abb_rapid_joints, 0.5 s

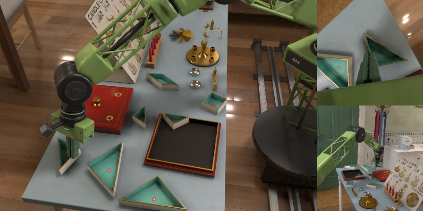R joints 6 59 63 12 46 139, 1143 -79 820, 24 13 -96, 46 -89 0, 2. Torso joints 554. Base. Camera 1245 539 1574, -39 -61 -69, -84 55 -1
MoveAbsJ [6.1,58.6,62.8,12.3,45.7,139.1], vmax, fine, tool0;
g_MoveTo 2.0;
Set_torso [553.8];
Set_base [0.0,0.0,0.0];

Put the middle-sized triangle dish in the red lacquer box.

MoveAbsJ [5.5,51.9,71.3,12.8,44.3,137.2], vmax, fine, tool0;
g_MoveTo 0.0;
Set_base [0.0,0.1,0.0];
